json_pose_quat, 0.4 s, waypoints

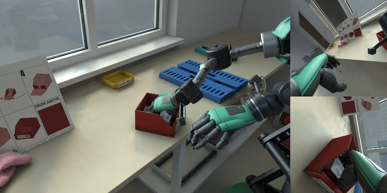R 573 -148 830, -20 -46 -87, 93 -37 -2, 53, tips 15 14 124, 20 81 125, 4 81 125, -12 81 122, -28 83 109. L 521 177 976, 31 -2 -95, -95 5 -31, 61, tips 15 -9 125, 21 -85 125, 4 -85 125, -13 -85 122, -28 -88 110. Base. Camera 729 656 1410, -8 -86 -51, -100 9 0
{"right": {"position": [0.573, -0.148, 0.830], "rotation": [0.137, 0.798, 0.545, -0.219], "gripper": 0.053, "thumb": [0.015, 0.014, 0.124], "index": [0.020, 0.081, 0.125], "middle": [0.004, 0.081, 0.125], "ring": [-0.012, 0.081, 0.122], "little": [-0.028, 0.083, 0.109]}, "left": {"position": [0.521, 0.177, 0.976], "rotation": [0.107, -0.680, 0.717, -0.112], "gripper": 0.061, "thumb": [0.015, -0.009, 0.125], "index": [0.021, -0.085, 0.125], "middle": [0.004, -0.085, 0.125], "ring": [-0.013, -0.085, 0.122], "little": [-0.028, -0.088, 0.110]}, "base": [0.000, 0.000, 0.000]}

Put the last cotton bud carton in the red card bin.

{"right": {"position": [0.573, -0.143, 0.845], "rotation": [0.135, 0.796, 0.547, -0.223], "gripper": 0.063, "thumb": [0.016, 0.006, 0.124], "index": [0.022, 0.084, 0.125], "middle": [0.004, 0.083, 0.126], "ring": [-0.012, 0.080, 0.121]}, "left": {"thumb": [0.015, -0.008, 0.125], "index": [0.021, -0.084, 0.125], "middle": [0.004, -0.084, 0.125]}}
